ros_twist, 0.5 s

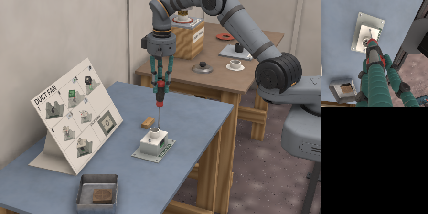R 635 -82 1060, 1 0 -100, -50 -87 0, 31. Base. Camera 2 1384 1792, 35 -82 -45, -91 -40 2

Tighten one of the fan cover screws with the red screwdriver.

twist: {linear: {x: 0.003, y: -0.009, z: -0.001}, angular: {x: 0.00, y: 0.00, z: 2.16}}
gripper: {position: 0.000}
cmd_vel: {linear: {x: 0.000, y: 0.000}, angular: {z: 0.000}}
